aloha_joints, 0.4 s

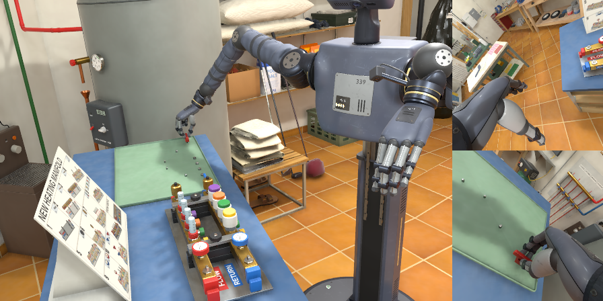R joints 43 113 -119 69 47 33 70, 114 -803 45, 6 -4 -100, 85 -53 7, 4, tips 15 36 124, 24 56 125, 6 55 125, -10 40 62, -21 39 56. L joints 81 68 -55 119 72 -90 46, 500 299 307, 0 0 -100, -100 0 0, 96, tips 15 12 123, 21 -106 124, 4 -106 125, -13 -107 122, -28 -104 102. Torso joints 740. Base. Camera 1231 609 682, -64 -67 -38, -70 71 -8
[1.408, 1.186, -0.957, 2.079, 1.255, -1.573, 0.803, 1.00, 0.015, 0.012, 0.123, 0.021, -0.106, 0.124, 0.004, -0.106, 0.125, -0.013, -0.107, 0.122, -0.028, -0.104, 0.102, 0.748, 1.966, -2.084, 1.197, 0.820, 0.576, 1.216, 0.04, 0.015, 0.036, 0.124, 0.024, 0.056, 0.125, 0.006, 0.055, 0.125, -0.010, 0.040, 0.062, -0.021, 0.039, 0.056, 0.740, 0.000, 0.000, 0.000]

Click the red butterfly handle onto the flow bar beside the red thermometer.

[1.409, 1.184, -0.957, 2.080, 1.255, -1.574, 0.804, 1.00, 0.015, 0.012, 0.123, 0.021, -0.106, 0.124, 0.004, -0.106, 0.125, -0.013, -0.107, 0.122, -0.028, -0.104, 0.102, 0.717, 2.127, -1.855, 1.577, 0.808, 0.285, 1.137, 0.00, 0.017, 0.051, 0.119, 0.023, 0.049, 0.123, 0.006, 0.047, 0.122, -0.010, 0.041, 0.057, -0.021, 0.040, 0.052, 0.740, 0.000, 0.000, 0.000]
